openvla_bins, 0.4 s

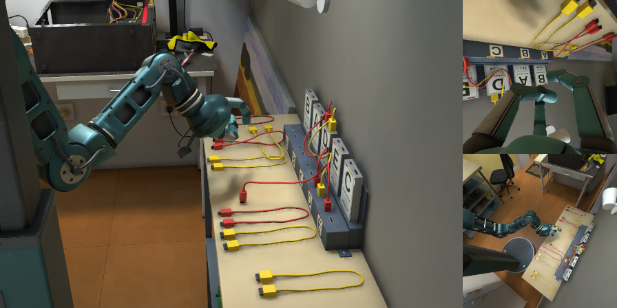R 18 -55 1260, 58 21 79, -29 -85 44, 27, tips 0 22 125, 19 11 153, -19 11 152. Base. Camera 688, 0 -88 -48

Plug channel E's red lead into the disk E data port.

127 136 126 156 141 163 48 128 128 128 128 128 128 128 128 128 128 128 128
